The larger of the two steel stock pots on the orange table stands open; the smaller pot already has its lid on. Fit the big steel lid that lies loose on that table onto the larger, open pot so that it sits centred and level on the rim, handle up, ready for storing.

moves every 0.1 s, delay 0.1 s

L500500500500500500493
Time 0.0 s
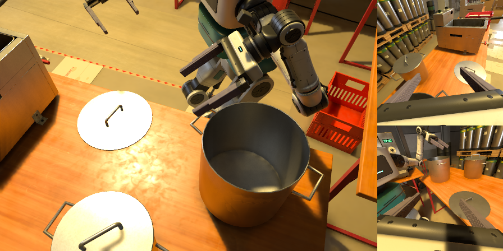C555 R439670490558538428419526448128e447674590 L502639375420556479476502597128e592667394

L497503503501499500500
L491507506503498499486
L484512511505496498500
L479516515506495498480
L474521520508493498500
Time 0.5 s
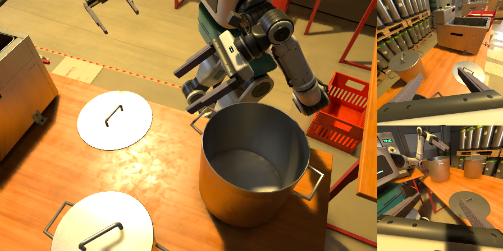C555 R439670490558538428418526448128e447674590 L497643378422559479472497596107e592666394

L469526524510492498493
L467530527511492498500
L467531527511492497494
L467532527511491497500
L468533527511491498493
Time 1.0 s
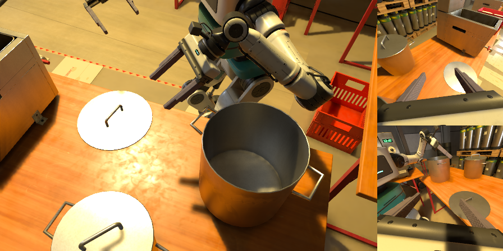C555 R439669490558538428418526448128e447674590 L479658392429567479457481588094e590656391

L469533527511492498500
L469534527511492498493
L469534526511492497500e466459497
L470535526510492497493
L470536526510492498500
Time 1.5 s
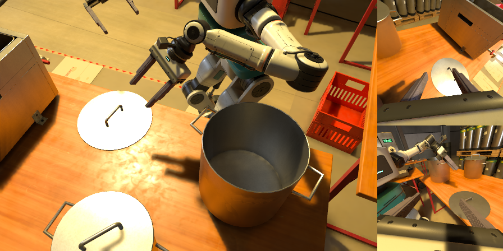C555 R439670490558538428418526448128e447674590 L462677406436575482441468574073e576633388

L470536525511492498493
L470537524511492498500
L470537523510492498493
L473535520509493498500e454491511
L476531516508494499493
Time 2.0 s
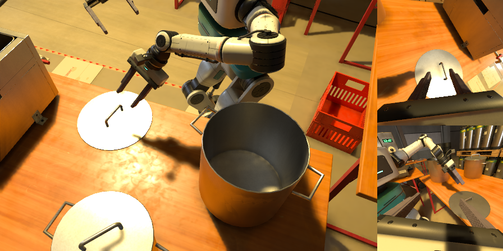C555 R439670490558538428418526448128e447674590 L446698420442581487429458557059e549620391

L480525511507495499500
L484520508505496499500
L489514505504497500500
L492510503
L496506501501499500500
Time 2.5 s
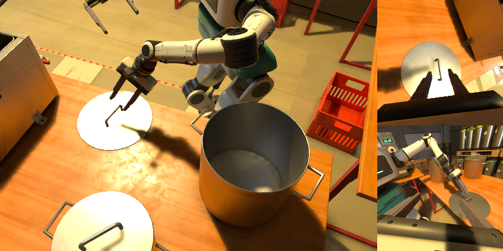C555 R439670490558538428418526448128e447674590 L438709424445583491424455546052e534621395

L498502500
hold
hold
L496507499501500500486
L492514498
L488520497
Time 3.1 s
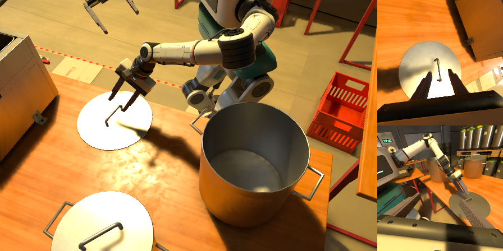C555 R439669490558538428418525448128e447674590 L436712425445583492424454545052e531623395

L487522498500500501500
L488521498e484504507
L489517498e483496511
L491511498e486496510
L494507499e492497506
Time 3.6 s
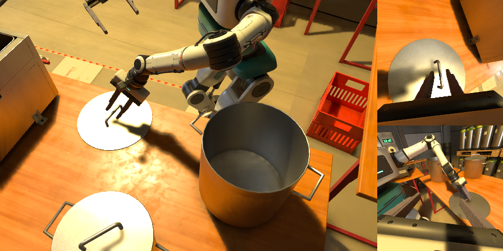C555 R439669490558538428418526448128e447674590 L430723423445583492424454545038e523625399

L498504499e496499503
hold
L500500500
hold
L500500500501499500462
L500500500
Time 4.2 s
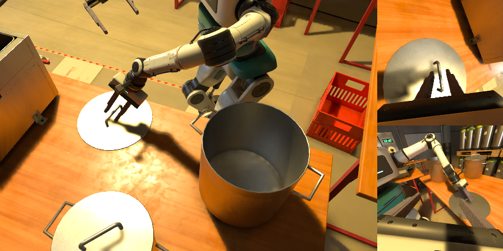C555 R439670490558538428418526448128e447674590 L428725423445583492424453545038e520625401

L500500500500500500500
hold
hold
hold
L500498500
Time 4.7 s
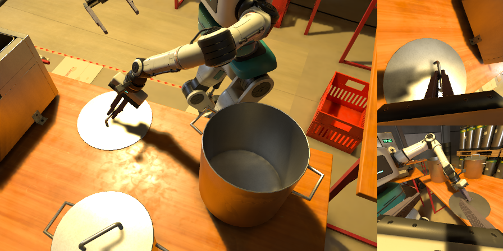C555 R439669490558538428419526448128e447674590 L428725423445583492424453544010e520625401

L500492500500498500500
L501483499500495500500
L503472498500492500500
L507463495500490500500
L511456493500488501500
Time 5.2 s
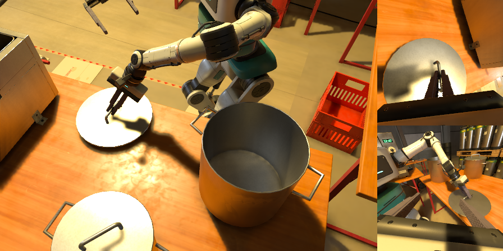C555 R439670490558538428419526448128e447674590 L430717422446583487419454537010e522621401

L514452491500486501500
L517451489500485500500
L519452487500485500500
L522453486500486500500e524482500
L524454485499486500500e525492494
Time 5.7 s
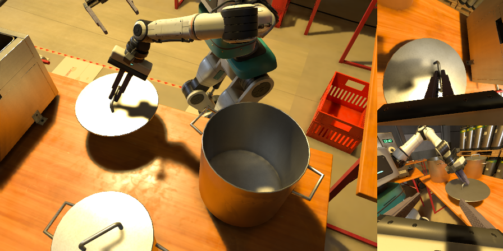C555 R439670490558538428419526448128e447674590 L439691416452583473412454514010e532608402

L526456484499486501500e525495494
L528458482500486501500e526492497
L530460481500486500500e527491498
L533462479500486500500
L535465478500486500500
